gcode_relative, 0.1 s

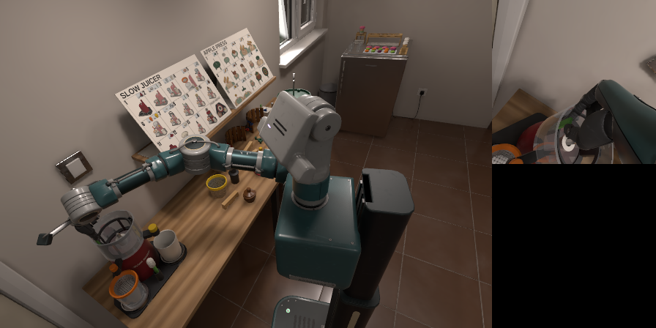R 703 94 1047, 1 -4 -100, 96 -28 2, 0, tips 15 36 124, 16 58 125, 7 45 63, -10 43 56, -22 41 51. Base. Camera 45 392 1661, 27 -72 -63, -96 -26 -12

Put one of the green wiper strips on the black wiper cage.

G91 G1 X0.1 Y-0.1 Z-2.0 A-0.2 B-0.1 C0.0 S0.0
